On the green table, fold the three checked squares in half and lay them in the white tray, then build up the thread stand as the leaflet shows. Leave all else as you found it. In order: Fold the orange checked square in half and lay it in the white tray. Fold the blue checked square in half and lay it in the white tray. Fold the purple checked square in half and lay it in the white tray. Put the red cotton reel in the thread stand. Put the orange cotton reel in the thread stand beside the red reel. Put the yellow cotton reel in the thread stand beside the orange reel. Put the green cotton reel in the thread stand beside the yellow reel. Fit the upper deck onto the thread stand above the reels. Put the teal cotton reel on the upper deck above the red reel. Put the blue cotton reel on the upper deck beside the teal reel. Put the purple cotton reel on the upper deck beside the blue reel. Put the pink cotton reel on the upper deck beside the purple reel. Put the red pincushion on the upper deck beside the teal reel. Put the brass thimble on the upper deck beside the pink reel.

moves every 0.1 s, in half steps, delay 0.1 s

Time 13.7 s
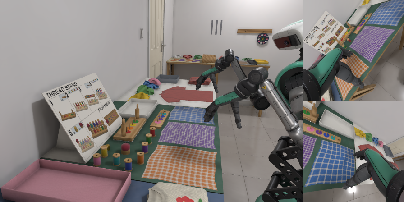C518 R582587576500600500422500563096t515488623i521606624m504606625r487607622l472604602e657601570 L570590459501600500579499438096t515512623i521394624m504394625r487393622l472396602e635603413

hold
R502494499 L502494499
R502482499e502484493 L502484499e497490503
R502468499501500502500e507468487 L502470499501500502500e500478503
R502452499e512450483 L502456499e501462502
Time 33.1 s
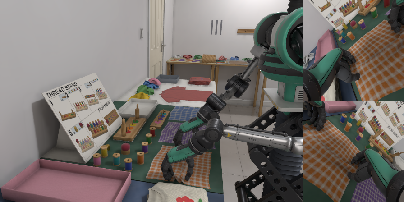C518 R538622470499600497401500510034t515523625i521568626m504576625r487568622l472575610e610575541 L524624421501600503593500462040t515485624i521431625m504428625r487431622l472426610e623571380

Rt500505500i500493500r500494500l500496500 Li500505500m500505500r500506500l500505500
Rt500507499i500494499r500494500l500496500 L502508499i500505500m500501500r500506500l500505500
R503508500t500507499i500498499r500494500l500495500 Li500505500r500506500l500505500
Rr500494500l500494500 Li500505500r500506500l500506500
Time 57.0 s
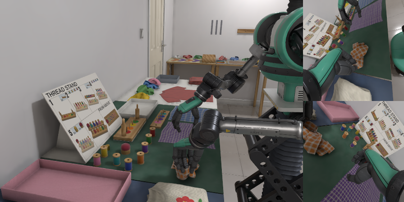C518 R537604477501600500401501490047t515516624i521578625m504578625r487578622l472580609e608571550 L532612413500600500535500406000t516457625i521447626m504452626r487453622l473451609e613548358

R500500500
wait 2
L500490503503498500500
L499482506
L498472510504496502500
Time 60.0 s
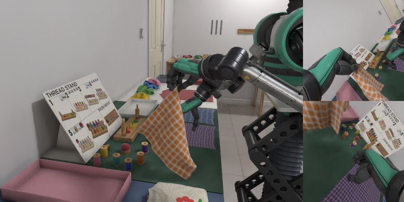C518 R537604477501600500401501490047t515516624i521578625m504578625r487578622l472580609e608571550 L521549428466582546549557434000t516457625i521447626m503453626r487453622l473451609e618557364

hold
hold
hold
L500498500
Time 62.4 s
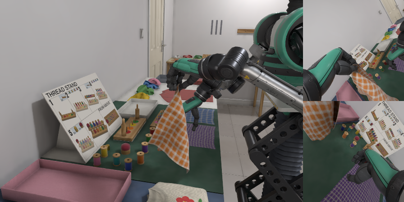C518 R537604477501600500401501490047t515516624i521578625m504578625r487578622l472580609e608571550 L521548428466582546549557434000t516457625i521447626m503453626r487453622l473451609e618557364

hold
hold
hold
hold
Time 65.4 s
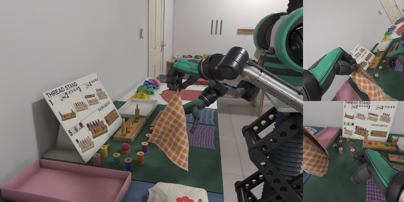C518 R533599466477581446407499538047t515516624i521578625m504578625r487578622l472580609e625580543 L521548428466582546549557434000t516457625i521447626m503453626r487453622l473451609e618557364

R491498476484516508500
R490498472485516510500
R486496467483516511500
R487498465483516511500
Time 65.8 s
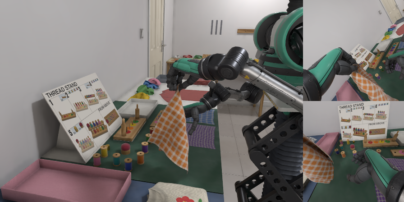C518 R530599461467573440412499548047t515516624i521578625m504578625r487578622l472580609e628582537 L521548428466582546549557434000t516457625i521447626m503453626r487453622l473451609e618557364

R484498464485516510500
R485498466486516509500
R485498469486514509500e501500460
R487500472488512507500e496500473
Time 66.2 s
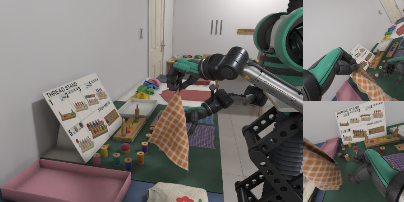C518 R527598453455564437418499557047t515516624i521578625m504578625r487578622l472580609e631583528 L521548428466582546549557434000t516457625i521447626m503453626r487453622l473451609e618557364

R488498476491510505500e488498482
R492500481493506503500e487498490
R494498487495504504500e486496496
R498500494
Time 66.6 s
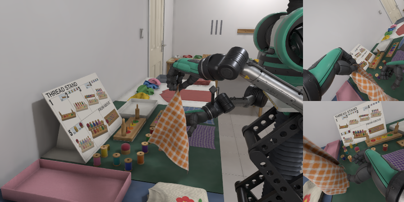C518 R524598449449558436421500562047t515516624i521578625m504578625r487578622l472580609e629582523 L521548428466582546549557434000t516457625i521447626m503453626r487453622l473451609e618557364

hold
hold
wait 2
R495502494i500499500m500499500e489498499
R490504488i500500501m499500500r500499500l500499500e477496498
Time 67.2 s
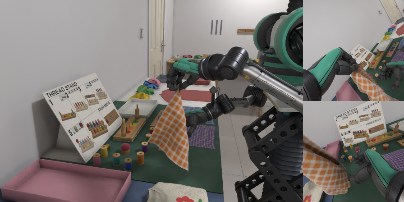C518 R524598448449557436422500562047t515516624i521578625m504578625r487578622l472580609e628582523 L521548428466582546549557434000t516457625i521447626m503453626r487453622l473451609e618557364

R482504481499502498500t500505500i500498500m500499500e465490498
R478506476t500502500m500498500e456486497
R477504472t500505500i500497500e451484496
R479506474t500499500i500499500r500499500l501499500e451484496
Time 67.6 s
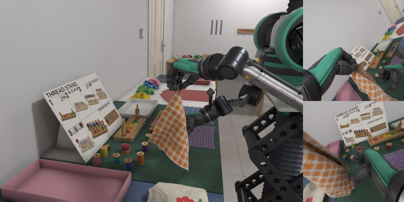C518 R520599444448557436422500563043t515518624i521576625m504577625r487577622l472579609e622580523 L521548428466582546549557434000t516457625i521447626m503453626r487453622l473451609e618557364

R477506475t500499500e452482495
R477506475t500499500m500499500l500498500e455480493
R482506478l500499500e462482492
R487502484e474484493
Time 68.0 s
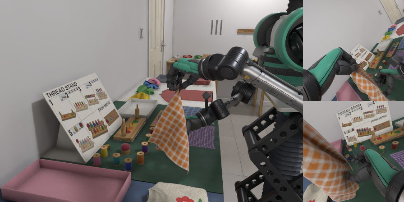C518 R516600439448557436422500563042t515518624i521575625m504575625r487576622l472578609e612577522 L521548428466582546549557434000t516457625i521447626m503453626r487453622l473451609e618557364

R494500492e485490494
R497500497e493496498
hold
hold
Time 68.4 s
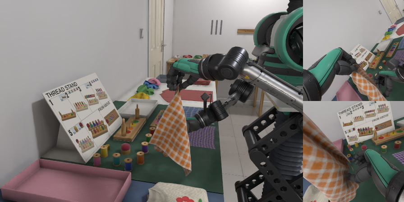C518 R514601437448557436422501563042t515518624i521575625m504575625r487576622l472578609e609575521 L521549428466582546549557434000t516457625i521447626m503453626r487453622l473451609e618557364

hold
hold
hold
hold
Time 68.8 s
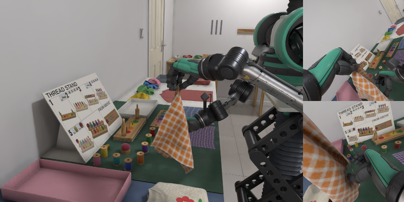C518 R514600437448557436422500563042t515518624i521575625m504575625r487576622l472578609e609575521 L521548428466582546549557434000t516457625i521447626m503453626r487453622l473451609e618557364

hold
hold
hold
hold
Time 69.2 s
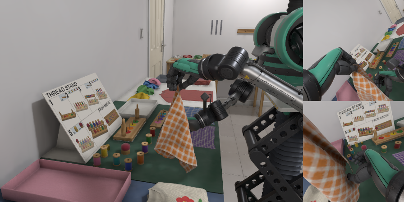C518 R514600437448557436422500563042t515518624i521575625m504575625r487576622l472578609e609575521 L521548428466582546549557434000t516457625i521447626m503453626r487453622l473451609e618557364

R500498500t500501500i500498500m500499500r500498500l500498500
R500498500503500500500t500505500i500495500m500495500r500494500l500494500e489496506
Re489494506
Rt500504500i500495500m500495500r500494500l500495500
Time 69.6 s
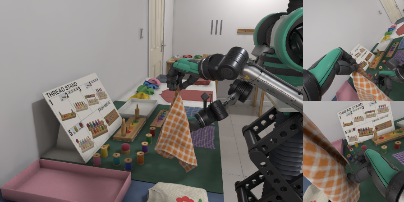C518 R514600437448558437422500563036t515521624i521572625m504572625r487573622l472574609e608575521 L521549428466582546549557434000t516457625i521447626m503453626r487453622l473451609e618557364

Rt500504500i500495500m500495500r500494500l500495500
Rt500504500i500495500m500495500r500494500l500495500
Rt500504500i500495500m500495500r500494499l500495500
Rt500504500i500495500m500495500r500494499l500495500
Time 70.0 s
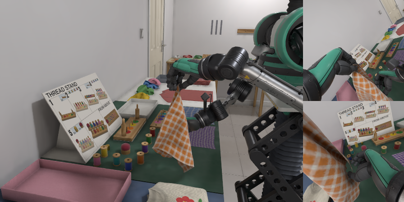C518 R514600437448558437422500563025t515526624i521566625m504566625r487565622l472568609e607574521 L521548428466582546549557434000t516457625i521447626m503453626r487453622l473451609e618557364

Rt500505500i500495500m500495500r500494500l500495500
Rt500505500i500495500m500495500l500495500
Rt500505500i500495500m500495500r500495500l500495500
Rt499505500i500495500m500495500r500494500l500495500
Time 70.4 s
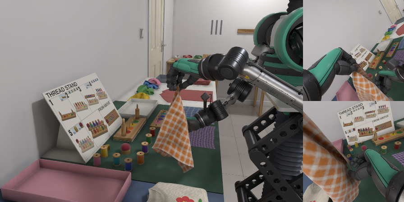C518 R514600437448558437422500563014t516531624i521560626m504560625r487559622l472562609e607574521 L521549428466582546549557434000t516457625i521447626m503453626r487453622l473451609e618557364

Rt499505500i500494500m500495500l500495500
Rt500505500i500494500m500495500r500495500l500495500
Rt500505500i500494500m500495500r500494500l501495500
Rt500505500i500494499m500495500r500494500l501495500
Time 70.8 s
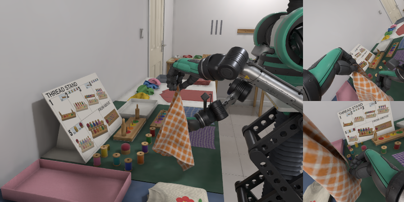C518 R514600437448558437422500563002t515537625i521553626m504554625r487552622l472555609e607574521 L521548428466582546549557434000t516457625i521447626m503453626r487453622l473451609e618557364

Rt500505500i500494499m500495500l500495500
Rt500506500m500495500l500496500
Rt500507500
Rt501506499m500499500
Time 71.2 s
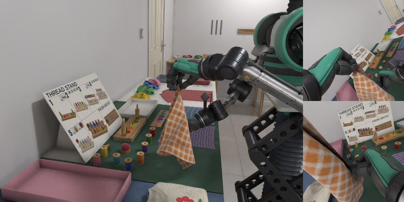C518 R514600437448558437422500563000t514539626i522550625m504548626r487547622l472550609e607574521 L521548428466582546549557434000t516457625i521447626m503453626r487453622l473451609e618557364

Rt502513495i499493497m500497498
Rt503521493i498490496m501495497
Rt503525491i498488495m501494497
hold
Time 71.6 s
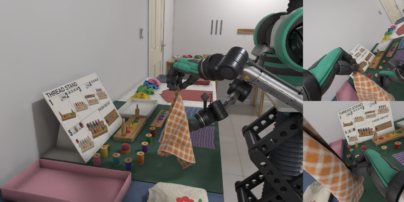C518 R514600437448558437422500563000t513540626i521548625m504546625r487547622l472549609e607574521 L521548428466582546549557434000t516457625i521447626m503453626r487453622l473451609e618557364

hold
hold
hold
hold
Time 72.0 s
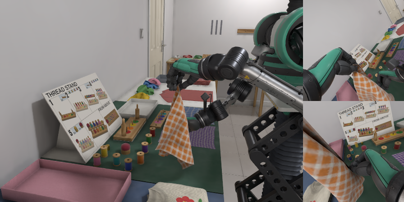C518 R514600437448558437422500563000t513541626i521549625m504546625r487547622l472549609e607574521 L521548428466582546549557434000t516457625i521447626m503453626r487453622l473451609e618557364

hold
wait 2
R506496508e497500513
R511494517e496500527
R515494524e493498539
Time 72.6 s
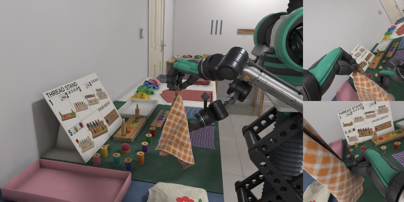C518 R515600438448558437422500563000t513541626i521549625m504547625r487547622l472549609e607574522 L521549428466582546549557434000t516457625i521447626m503453626r487453622l473451609e618557364

R516494529e499500540
R517492530499500498500
R518492529
R516494526
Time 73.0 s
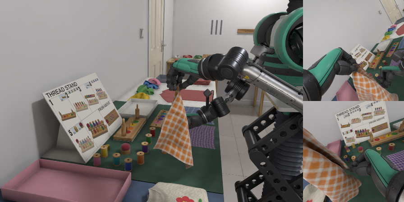C518 R518599444448558437423500563000t513541626i521549625m504547625r487547622l472549609e607574530 L521548428466582546549557434000t516457625i521447626m503453626r487453622l473451609e618557364

R512496521498500501500
R507496512
hold
hold
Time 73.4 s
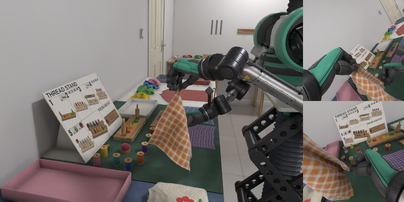C518 R521598447448557436422500563000t513541626i521549625m504547625r487547622l472549609e610575534 L521548428466582546549557434000t516457625i521447626m503453626r487453622l473451609e618557364

hold
hold
hold
hold
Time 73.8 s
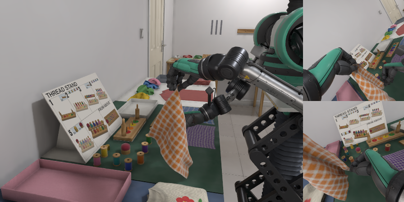C518 R520598447448557436422500563000t513541626i521549625m504547625r487547622l472549609e610575534 L521548428466582546549557434000t516457625i521447626m503453626r487453622l473451609e618557364

hold
hold
hold
hold
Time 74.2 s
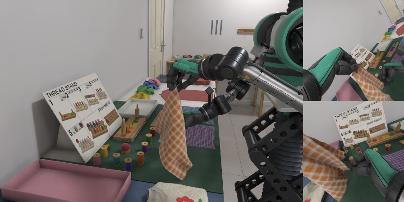C518 R520598447448557436422500563000t513541626i521549625m504547625r487547622l472549609e610575534 L521548428466582546549557434000t516457625i521447626m503453626r487453622l473451609e618557364

hold
hold
hold
hold
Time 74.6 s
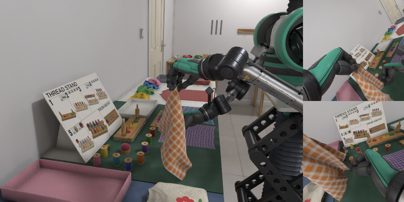C518 R520598447448557436422500563000t513541626i521549625m504547625r487547622l472549609e610575534 L521548428466582546549557434000t516457625i521447626m503453626r487453622l473451609e618557364

hold
hold
hold
hold
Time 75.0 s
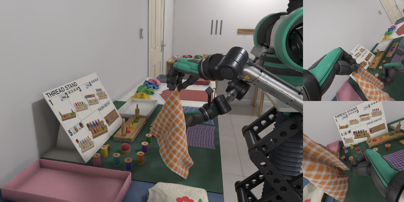C518 R520598447448557436422500563000t513541626i521549625m504547625r487547622l472549609e610575534 L521548428466582546549557434000t516457625i521447626m503453626r487453622l473451609e618557364

R499498506502498499500
R500494513504498499500 L500498503500498500500
R501490520506498501500 L498498504
R502486524506498501500 L498496507500496500500
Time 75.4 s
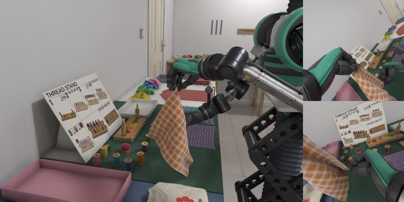C518 R520597449449558437422499562000t513541626i521549625m504547625r487547622l472549609e609575535 L521548428466582546549557434000t516457625i521447626m503453626r487453622l473451609e618557364

R502482532508496501500e495492532 L498494507497494500500
R503478536510494500500e492488538 L496494508497494500500
R503476542513494500500e493486542 L495496509499494498500
R501472543513494500500e494486541 L495494509500492500500
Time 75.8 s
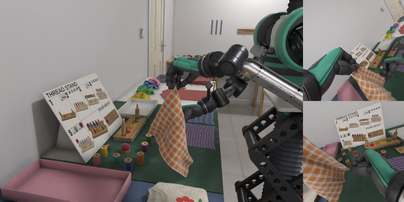C518 R521593455451562439420496560000t513541626i521549625m504547625r487547622l472549609e609574541 L520548429465583544552556435000t516457625i521447626m503453626r487453622l473451609e618556363

R501468546514494499500e494484543 L493494511499492498500
R501466546516494500500e494482543 L493494511497492500500
R501466546516494500500e493480542 L493494511497492500500
R500464544514492501500 L493494511499492498500
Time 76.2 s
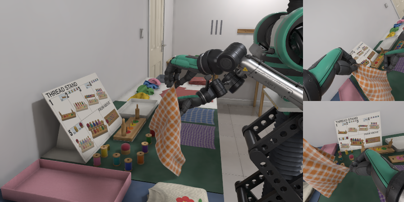C518 R522587465453568444418489556000t513541625i521549625m504547626r487547622l472549609e608571550 L518547431463583541555555438000t516457625i521447626m503453626r487453622l473451609e616555362

R500462544516492500500 L493494513499492498500
R498462542517492502500 L493494513499492498500
R500460541518492503500 L492494512499494498500
R500458541518490503500 L490496510497494497500
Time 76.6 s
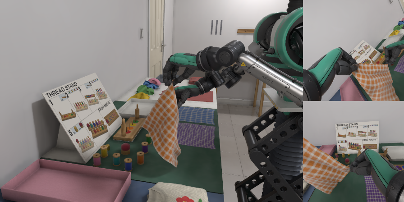C518 R522580473455574449415483550000t513542625i521549625m504547626r487547622l472549609e606566558 L517546434462584538560554440000t516457625i521447626m503453626r487453622l473451609e614553361

R500458541520490502500 L490496513496492498500
R498458538518492500500t504522492e486464537 L490494513497492500500
R496456537517492502500 L490494513499494498500
R495454535518492503500 L490494513499494498500
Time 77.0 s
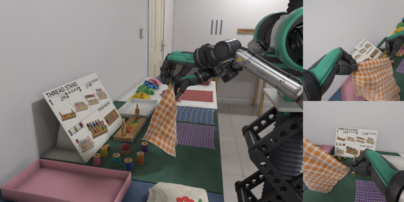C518 R521572482457579456413476542000t513542625i521549625m504547626r487547622l472549609e605560565 L515545436461585535563552442000t516457625i521447626m503453626r487453622l473451609e610550359

R495454532518490503500 L489498514497494497500
R494454528518492503500 L489498514499492498500e477480491
R493456526518492503500 L489498514499492498500e477480491
R492456525518492503500 L489498514499494498500e476484496
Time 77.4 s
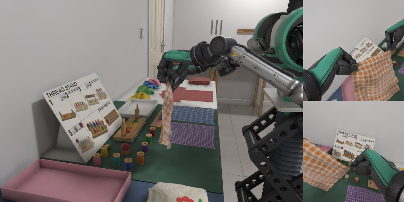C518 R521563488457583464411469533000t513542625i521549625m504547626r487547622l472549609e603554570 L512544439461586532567550445000t516457625i521447626m503453626r487453622l473451609e605547358

R492454525518494506500 L489496514499494498500e475484497
R492454525518494506500 L487496513499494498500e475484497
R492456522518494506500 L487498516499494498500
R491452520518492506500 L486498514499494498500
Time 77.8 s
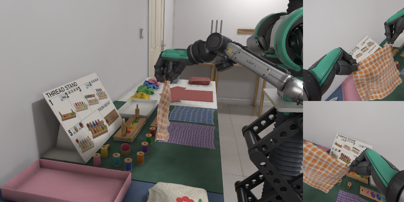C518 R519554493456586473411462525000t513542625i521549625m504547626r487547622l472549609e600548574 L510544442461587530569549447000t516457625i521447626m503453626r487453622l473451609e600543357

R491456518515494506500 L487498513499494498500
R491462515514494504500e490470510 L488498510500494500500
R493470511511496504500e491474508 L490498510500496500500
R494474508511496504500 L492500509500496500500
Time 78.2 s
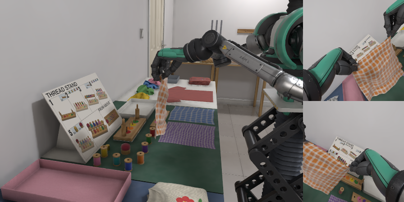C518 R517546497454586480411457516000t513542625i521549625m504547626r487547622l472549609e598542576 L507544444461588528572548450000t516457625i521447626m503453626r487453622l473451609e595541357

R495480507 L494500505
R495484504504498502500 L495498504500498500500
hold
hold
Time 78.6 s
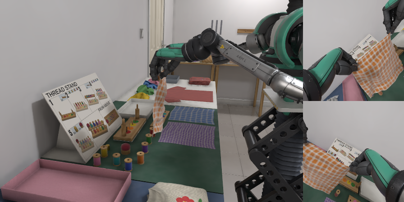C518 R516542498453587483412455513000t513542625i521549625m504547626r487547622l472549609e597539577 L506544446461588527573548451000t516457625i521446626m503453626r487453622l473451609e592540357

R500498500501500502500 L500500500
hold
hold
hold
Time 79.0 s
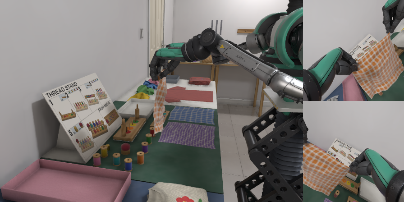C518 R516542498452586484412454513000t513542625i521549625m504547626r487547622l472549609e596539577 L506544446461588527573548451000t516457625i521446626m503453626r487453622l473451609e592540358

B500498500
B500492500
R501500502 B500482500
B500472501
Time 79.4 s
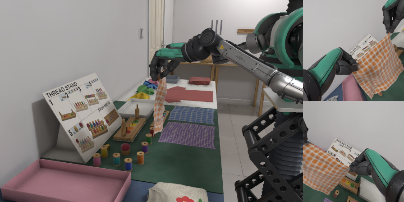C518 R516542499452586484412454513000t513542625i521549625m504547626r487547622l472549609e597539578 L506544447461588527573548451000t516457625i521447626m503453626r487453622l473451609e592540359

L503496510497500500500 B500462501
B500453501
L501498504 B500446501
B500442501
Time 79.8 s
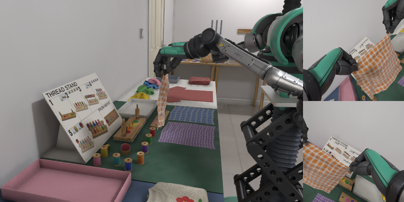C518 R520542515452586484412454513000t513542625i521549625m504547626r487547622l472549609e600539591 L510544463461588526573547451000t516457625i521446626m503453626r487453622l473451609e596540372

B499438501
B499436501
B500436501
B500439501
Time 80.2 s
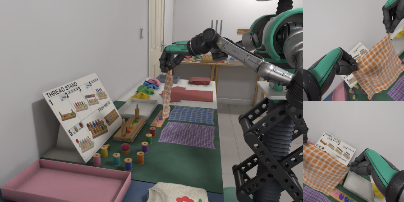C518 R527542539452586483412454512000t513542625i521549625m504547626r487547622l472549609e606539615 L517544486461588526573547451000t516457625i521446626m503453626r487453622l473451609e602540396

B500442501
B500448501
B500455501
B499464500
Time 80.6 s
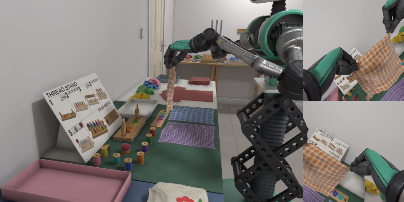C518 R532542561452586483412454512000t513542625i521549625m504547626r487547622l472549609e611539637 L522543508461588526573547451000t516457625i521446626m503453626r487453622l473451609e608540418

B500474500
B500484500
R498500494502500499500
hold
